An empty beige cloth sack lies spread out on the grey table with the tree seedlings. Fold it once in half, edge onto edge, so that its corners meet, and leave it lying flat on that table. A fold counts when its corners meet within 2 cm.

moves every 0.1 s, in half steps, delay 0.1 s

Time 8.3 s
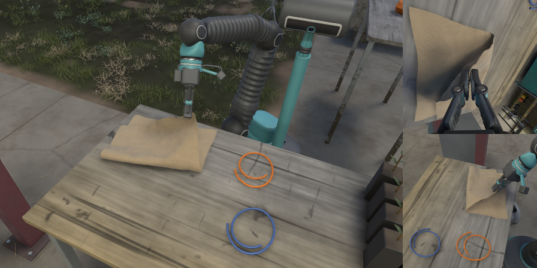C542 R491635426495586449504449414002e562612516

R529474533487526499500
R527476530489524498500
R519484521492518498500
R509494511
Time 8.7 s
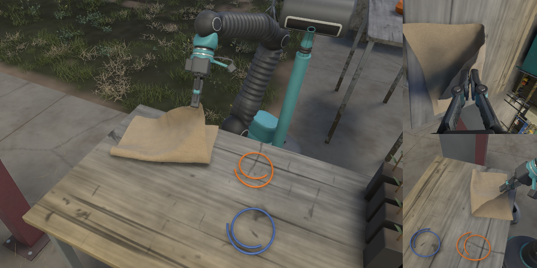C542 R496630432486581444489442419002e571616524

hold
hold
R500498500
R500500500
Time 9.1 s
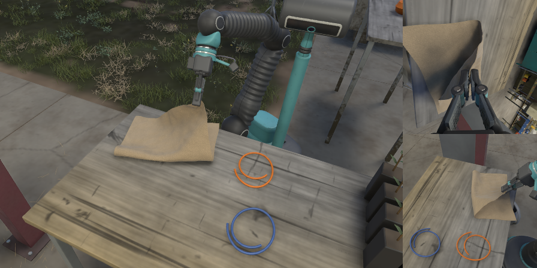C542 R497630433485581443488441420002e573617526

R504504502506502498500
R508510504512506497500
R513516508518508495500
R517522510526508492500
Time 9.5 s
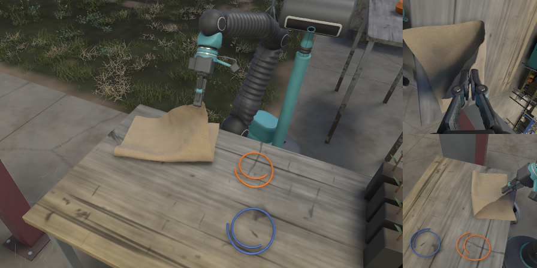C542 R498631434484584449484446417002e572617527

R521526513530510492500
R522528514529512493500
R521530517512512497500
R520532515493510500500
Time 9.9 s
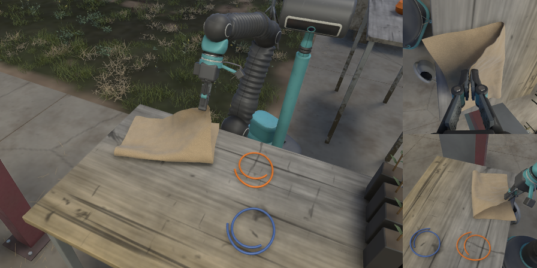C542 R503637436486593467475464410002e564616529

R522534519477510506500
R523538520471512507500
R524538522467512508500
R523538520467510508500
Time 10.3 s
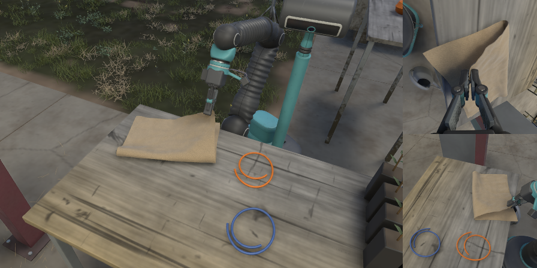C542 R507645440479586454470449419002e571622540

R519532518471510507500
R516524513479508504500
R509512506489504502500
R502504503
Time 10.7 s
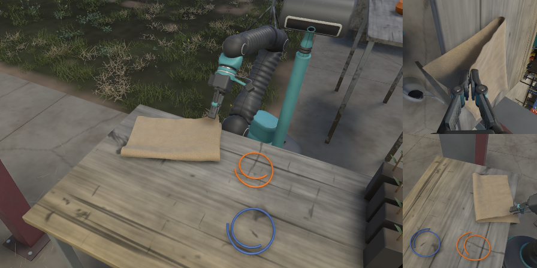C542 R511651444472575440468434432002e581634553

R500500500500500500500
hold
hold
R505508504502500499500
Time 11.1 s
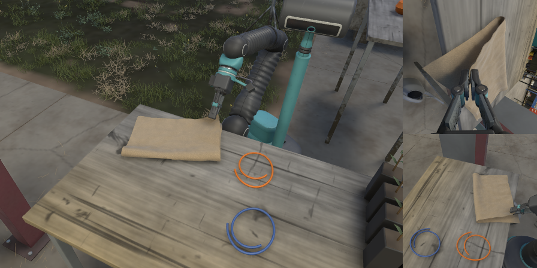C542 R511651444472574440468433433002e581635554

R510516508503500498500
R518526512505500497500
R523532513508500497500
R519528511506500498500
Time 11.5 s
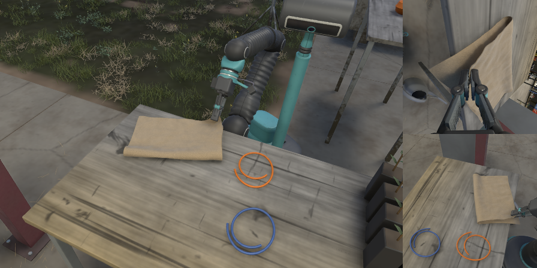C542 R514655446473577442467436431002e579636557

R514522507505500497500
R508512504
R504504502
hold
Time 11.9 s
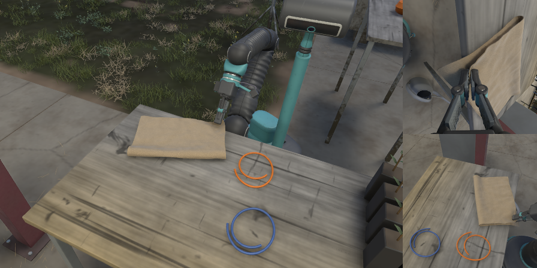C542 R517659447474579444466438429002e574638563

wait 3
R500500500500500500511
R501498502500500500524
hold
R501498502
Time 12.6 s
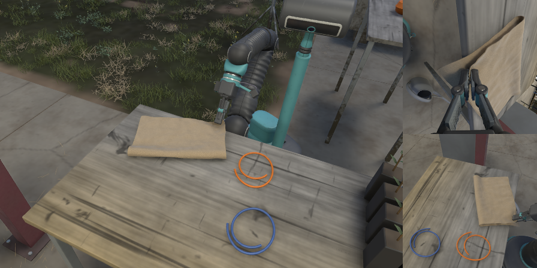C542 R517659447474579444466438429002e573638563

R501496502
R501494502
R503484508
R505472511
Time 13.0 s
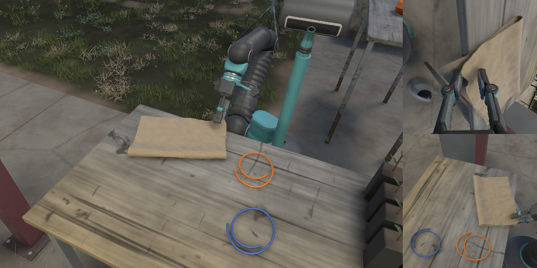C542 R517658448474579444466438429026e573638564

R506462513504496499500
R507458507512492497509
R506464498521488496500
R502474489529484493515
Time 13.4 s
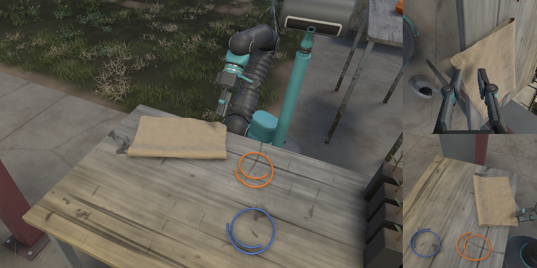C542 R518651450476581447468441426026e574637561

R501480483530482492500
R501480480532480493521
R502480482532480493500
R501480483533480492507
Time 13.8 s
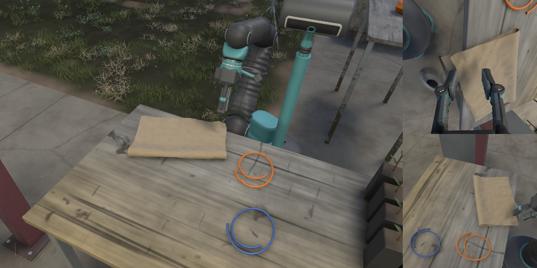C542 R519645447486592463476461411047e566626550

R501478483532480490500
R501478483530482492505
R502482484529484493500
R501484487526484495500
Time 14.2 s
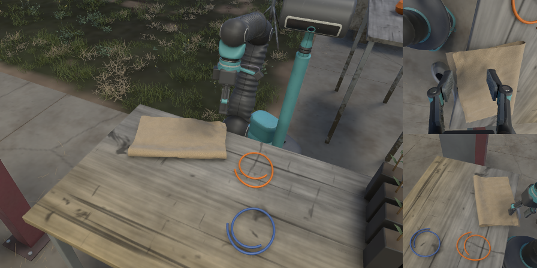C542 R519641443496599484488484402058e557617536

R499488491519488497500
R500490493512492497500
R501496497508496497500
R500500500502500499503
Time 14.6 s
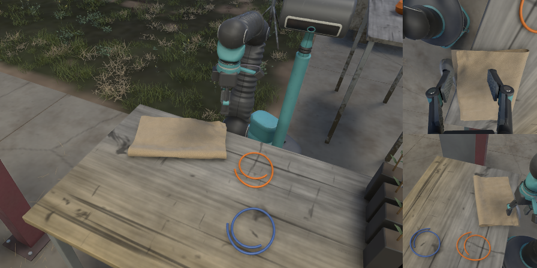C542 R519638441499600499497499400058e552613527

R500500500500500500503
R500500500500500500503
hold
hold
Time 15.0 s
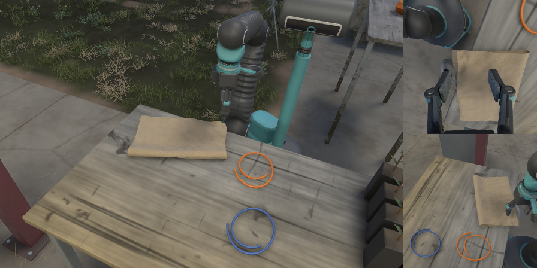C542 R519638441500600500497500400061e552612526

hold
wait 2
R488504493500502500495
R473508485500502500487
R453516473500504500500
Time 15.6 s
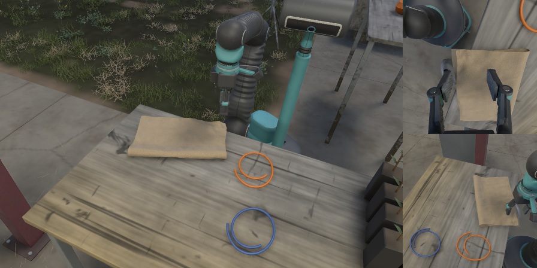C542 R518638440500600500496500400054e552612525

R439520466500506500488
R425526456500508500500
R416528450500510500486
R413530450500510500500
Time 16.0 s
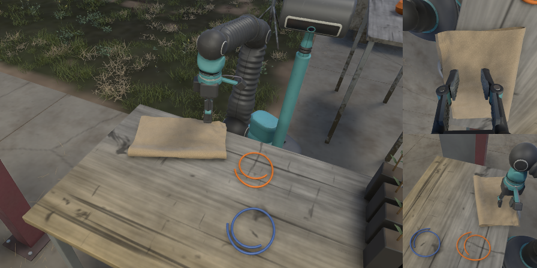C542 R504643432501600500491500400035e551610515

R420532452499508503495
R441538455499506503500
R463544460
R479546466
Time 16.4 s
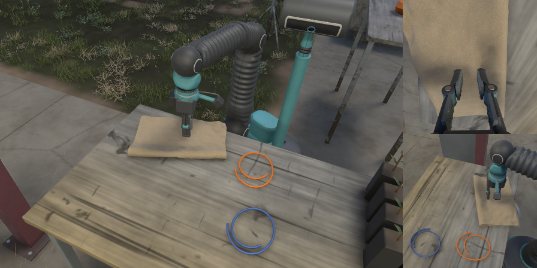C542 R489651422501600500486500401024e544608501

R489544473
R496538483
R499530491
R499516491
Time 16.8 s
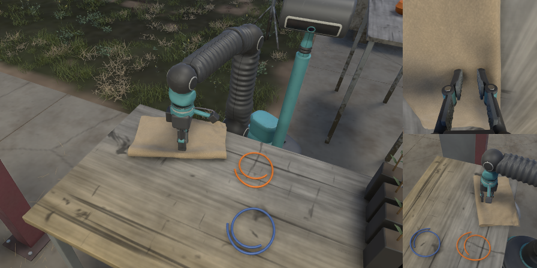C542 R487660417500600500486500401024e541608497

R497506485
R496506479
R494506480
R496506486
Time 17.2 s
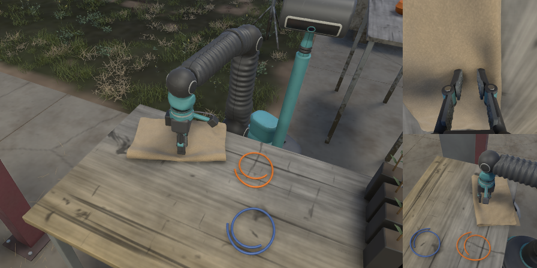C542 R486660414500600500486500401024e539608495

hold
hold
hold
R497506488
R493506476
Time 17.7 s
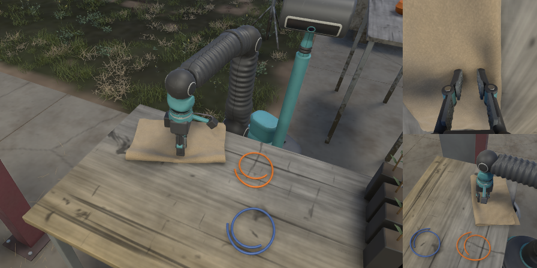C542 R486660413500600500486500401024e538608494

R489504466
R489504462
R489504459
R490504461
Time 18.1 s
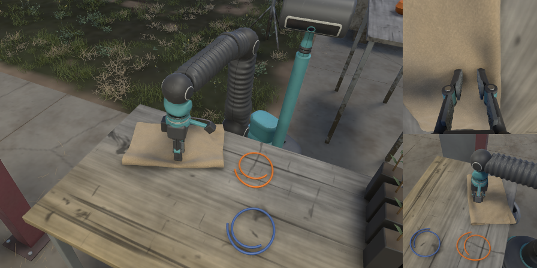C542 R484660407500600500486500401024e535608488

R491504465
R492504470
R495504482
hold
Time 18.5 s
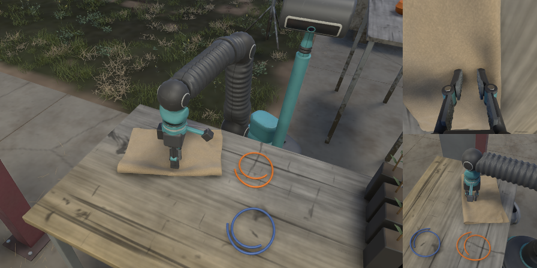C542 R482660399500600500486500401024e532609482

hold
R499492498
R499476498
R503454501
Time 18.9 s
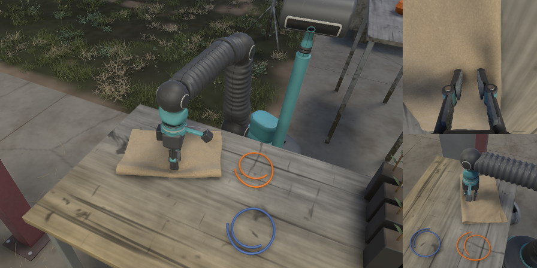C542 R482660398500600500486500401024e531609481

R508440504500500500510
R527436515
R549440527500498500522
R566444538500496500500
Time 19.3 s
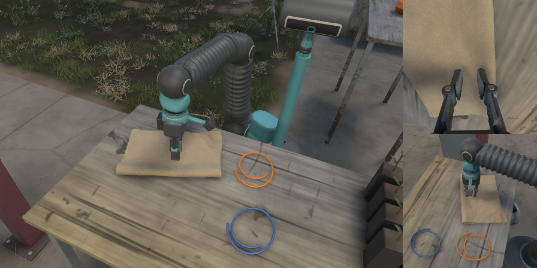C542 R484649400500600500486500401024e532609482

R572450543500496500533
R575452544
R574454542502496499512
R568458536
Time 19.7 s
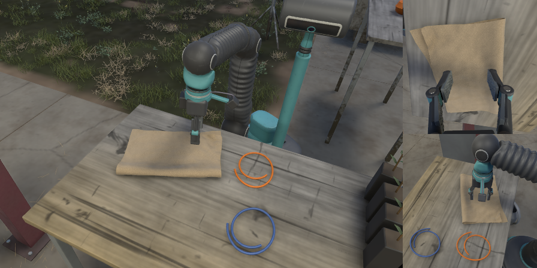C542 R499637408499600500488499401058e538608492

R557464531499498498505
R542474523499498498500
R527482515
R514492507
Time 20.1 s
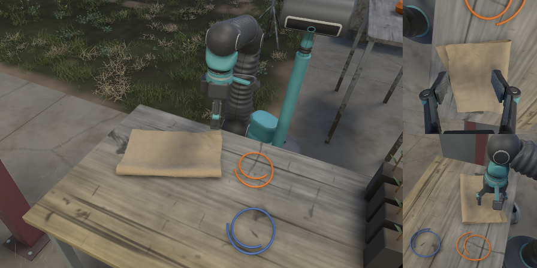C542 R512629415499600499490499400070e542608500

hold
hold
hold
R499514506500500500496
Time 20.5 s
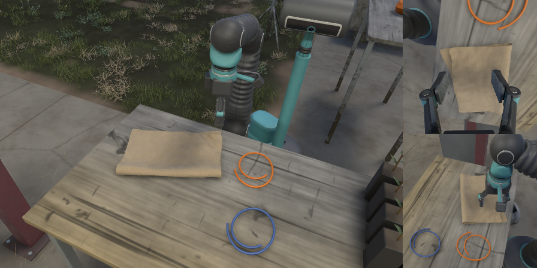C542 R514628416500600500491500400070e542608501

R501530512500500500487
R502546521
R503556522500500500481
R502562525498502501500
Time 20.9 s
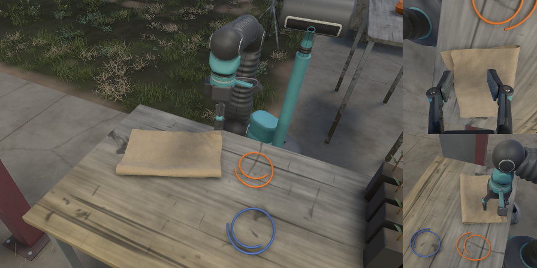C542 R514636419500600500491500400054e543608505

R502566528498502501491
R502566528
R502564525499500498494
R502556521
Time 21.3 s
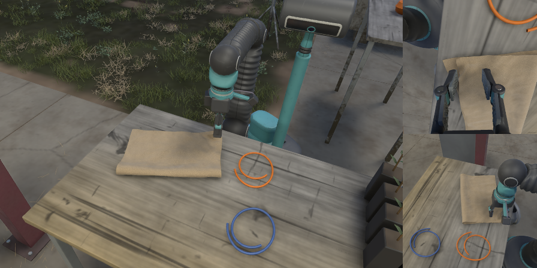C542 R514650424500600499490499401038e547609513

R501546516498502501500
R501536509
R501528502500500500500
R500516500
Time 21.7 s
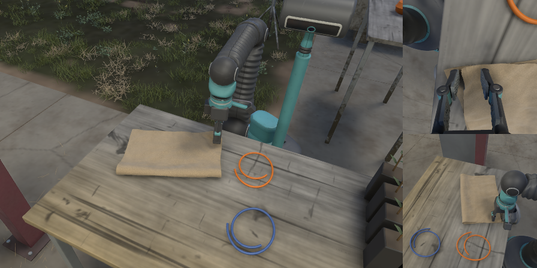C542 R515660427500600498489498401036e549610518

R500506500
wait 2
R500504500500500500490
R499502498500500500490
R498502494500500500490
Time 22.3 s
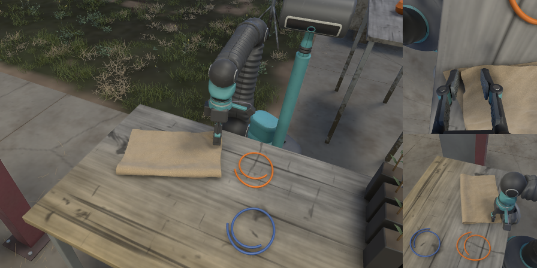C542 R515660427500600498489498401036e549610518

R498502489
R499502488501500502490
R499502488501500502490
R499504488502500499490
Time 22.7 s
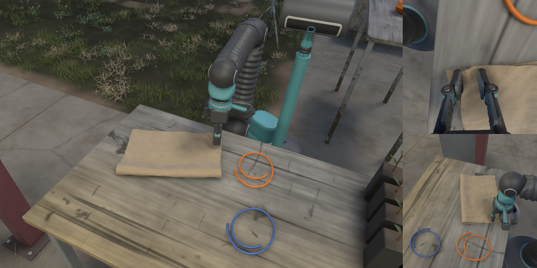C542 R514660426500600498489498401024e548610517

R498504489502500499492
R499502491500500500493
hold
R498492501
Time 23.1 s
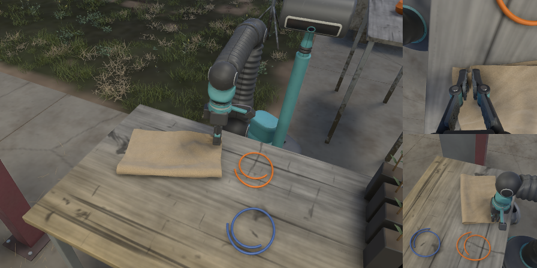C542 R514660423500600498489498401007e547609515

R495478503
R493460507
R491448511
R490442514
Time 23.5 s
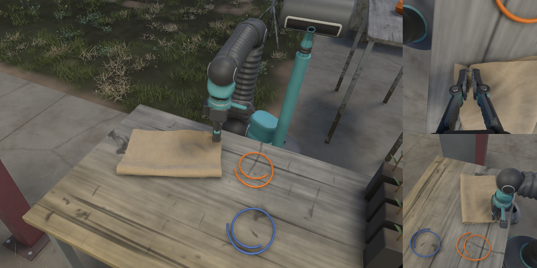C542 R513656424500600498489498401007e547609515

R490440514
R492442513
R491446511
R492456510
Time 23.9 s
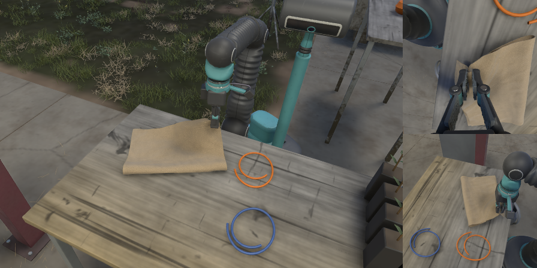C542 R511643427500600498489498401007e548609514

R494470506
R498484504
hold
hold
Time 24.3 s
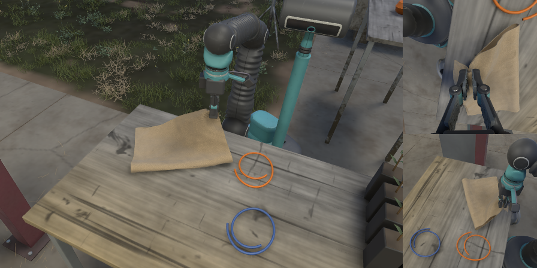C542 R510636428500600498489498401007e548609513

hold
hold
hold
hold
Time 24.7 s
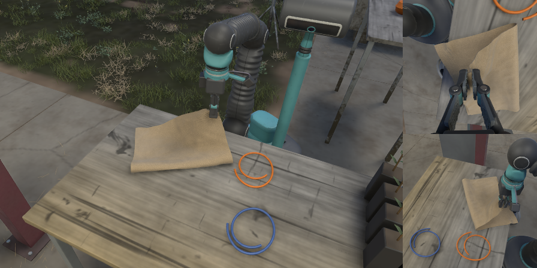C542 R510636429500600498489498401007e548609513

hold
hold
R502506506496498501500
R503512512488498501500
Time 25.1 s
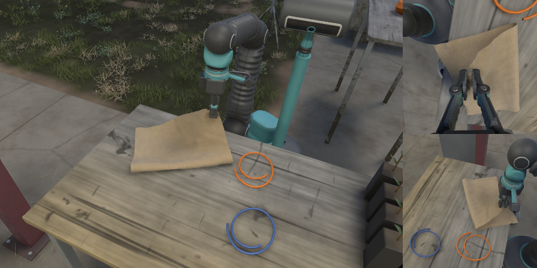C542 R510636429500600498489498401007e548609513

R507520522478498503500
R512528528471496503500
R516532535465494502500
R515536533465494502500
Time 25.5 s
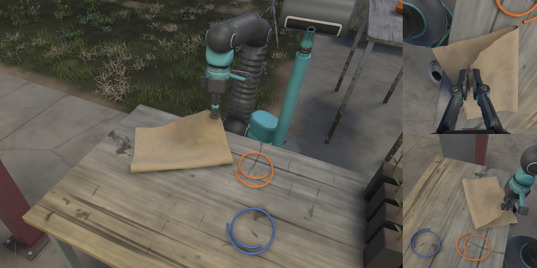C542 R512641433499599484491484402007e555612524

R513538530468496502500
R511540527471498503500
R509544525472498502500
R508548523472498502500
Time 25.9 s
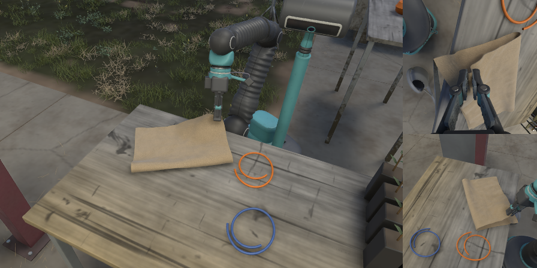C542 R514649439498592461495461408007e570620538

R508542519477498501500
R506532516482500502500
R503518508491500501500
hold
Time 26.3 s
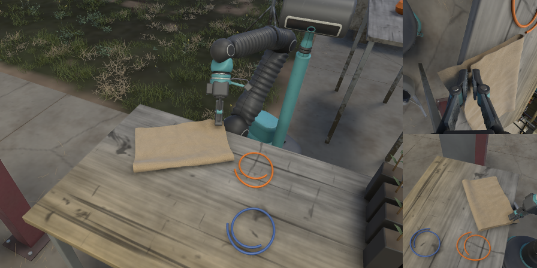C542 R516658443498584445496445417007e586629540

hold
hold
hold
R499498503500500500506
R499498503500500500519
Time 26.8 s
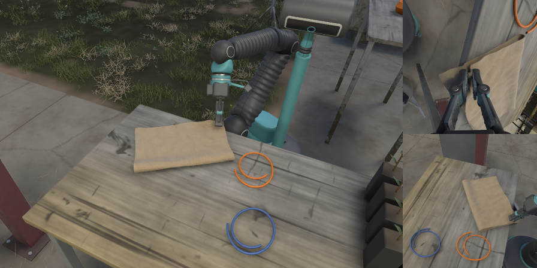C542 R516658443498583444497444417007e588629539

hold
R500498500
R501496502
R501494504
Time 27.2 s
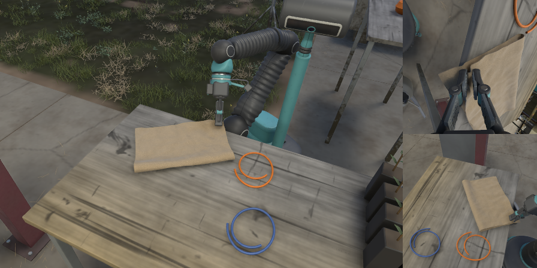C542 R516658444498583444497444417012e588629539

R500484507
R499472510
R499462513503500501500
R498456508507498500504
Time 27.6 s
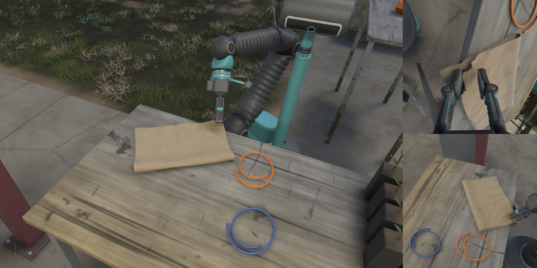C542 R516655445498583444497444417026e590629538

R496462493521496498500
R490472478533496499508
R489478469539496500500
R489478466538496499503
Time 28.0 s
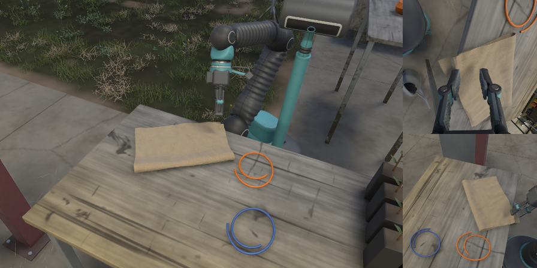C542 R515647444499590456498456410034e578623538

R488478467536496500500
R489480469536496500500
R491480472532496500500
R492484474529496500503
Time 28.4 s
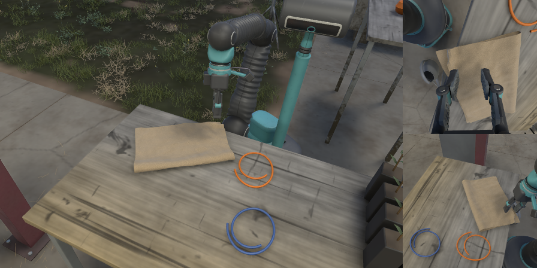C542 R513642438500598483501483402037e558614528

R495488482522498500500
R497492488513498498500
R498494497506500498500
hold
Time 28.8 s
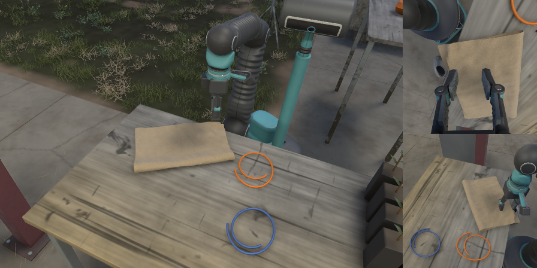C542 R512639433500600499503499400040e550610518

R500500500500500500500
hold
R499502498500500500497
R489506491500500500497
R477512480500498500500
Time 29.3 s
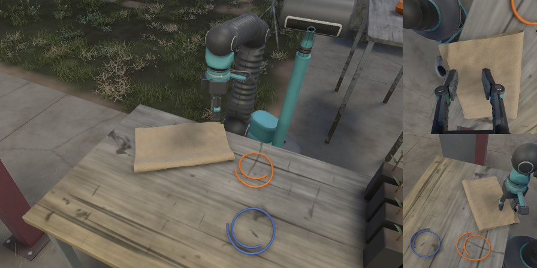C542 R511639433500600500503500400040e550610517

R462520461500498500493
R448526448500498500486
R436532437500496500500
R434534434
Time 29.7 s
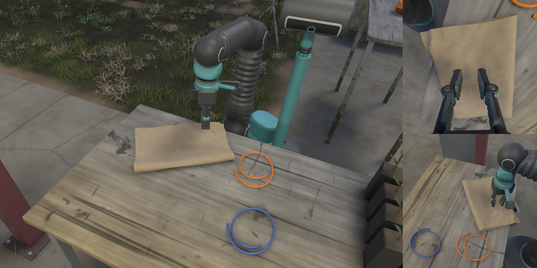C542 R502644424501600500504500400026e547608508

R444540439498498501500
R459546450498498501500
R473548463
R481548472
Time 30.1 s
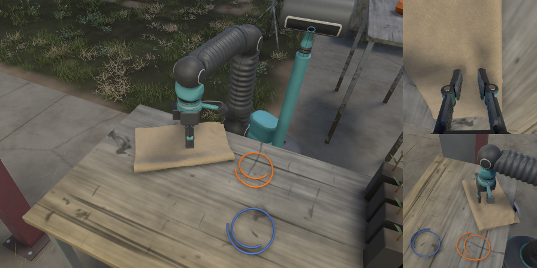C542 R491653412501600500506500400026e540608495

R492540484
R496532491
R494518487
R487506477
